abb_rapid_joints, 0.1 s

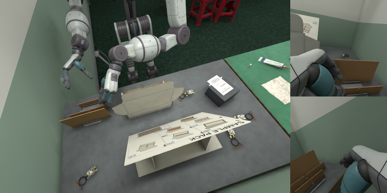R joints -48 15 17 133 -35 -28 121, 299 -438 876, 76 16 -63, 34 -92 17, 119, tips 21 -14 152, 30 130 154, 6 130 155. L joints 29 9 -67 107 -15 -60 96, 483 -312 897, 15 -67 -73, -99 -9 -12, 17, tips 22 -39 153, 30 -77 155, 6 -77 154. Torso joints 566. Base. Camera 888 -137 1489, -50 8 -86, 28 96 -8
T_ROB_R: MoveAbsJ [-47.6,15.5,17.0,132.7,-34.9,-28.3,121.1], vmax, fine, tool0;
T_ROB_R: g_MoveTo 119.0;
T_ROB_R: Set_thumb [21.3,-13.6,151.9];
T_ROB_R: Set_index [29.9,129.6,153.6];
T_ROB_R: Set_middle [5.8,130.3,154.5];
T_ROB_L: MoveAbsJ [28.9,8.6,-67.4,107.1,-14.7,-60.1,95.9], vmax, fine, tool0;
T_ROB_L: g_MoveTo 17.0;
T_ROB_L: Set_thumb [21.5,-39.4,153.4];
T_ROB_L: Set_index [29.7,-76.7,154.6];
T_ROB_L: Set_middle [6.0,-76.8,154.2];
Set_torso [565.7];
Set_base [0.0,0.0,0.0];

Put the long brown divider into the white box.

T_ROB_R: Set_thumb [21.2,-13.5,151.9];
T_ROB_L: MoveAbsJ [29.4,5.9,-67.7,102.8,-15.6,-58.7,96.4], vmax, fine, tool0;
T_ROB_L: g_MoveTo 17.3;
T_ROB_L: Set_thumb [21.7,-39.0,153.5];
T_ROB_L: Set_index [29.7,-76.5,154.8];
T_ROB_L: Set_middle [6.0,-76.9,154.5];
